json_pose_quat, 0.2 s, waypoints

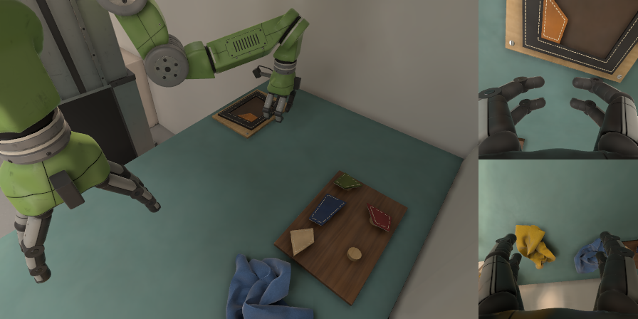R 370 -117 225, 0 0 -100, 0 100 0, 126, tips 18 -74 147, 18 74 147, -18 74 147, -18 -74 147. L 203 446 49, 0 -1 -100, -37 93 -1, 38, tips 19 27 131, 18 -27 131, -18 -27 131, -18 27 131. Base. Camera 639 -101 546, -53 47 -71, 66 75 0
{"right": {"position": [0.370, -0.117, 0.225], "rotation": [0.000, 0.000, -1.000, 0.000], "gripper": 0.126, "thumb": [0.018, -0.074, 0.147], "index": [0.018, 0.074, 0.147], "middle": [-0.018, 0.074, 0.147], "ring": [-0.018, -0.074, 0.147]}, "left": {"position": [0.203, 0.446, 0.049], "rotation": [0.002, 0.186, -0.983, 0.003], "gripper": 0.038, "thumb": [0.019, 0.027, 0.131], "index": [0.018, -0.027, 0.131], "middle": [-0.018, -0.027, 0.131], "ring": [-0.018, 0.027, 0.131]}, "base": [0.000, 0.000, 0.000]}

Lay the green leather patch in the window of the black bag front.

{"left": {"position": [0.252, 0.463, 0.048], "rotation": [-0.001, 0.216, -0.976, 0.002], "middle": [-0.018, -0.027, 0.130]}}
